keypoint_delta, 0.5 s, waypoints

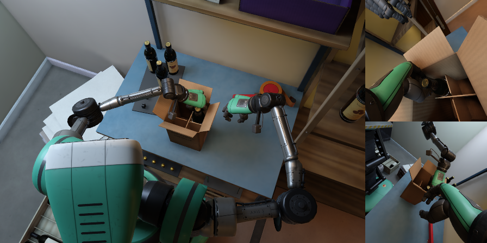R 113 1090 473, -1 100 -1, -92 -1 38, 23, tips 15 28 125, 24 66 125, 6 65 125, -10 40 66, -22 39 59. L -31 1213 577, 1 99 12, -100 0 8, 10, tips 15 -30 124, 15 -65 125, 6 -45 63, -10 -42 56, -22 -41 51. Base. Camera 1448, -7 92 39, 100 8 0

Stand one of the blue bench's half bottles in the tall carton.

R500500500495500501503500498t500500500r500500499l500500500 L499505499497500501506500500t500501500i500499500m500500500r500500500l501500500 B500500500
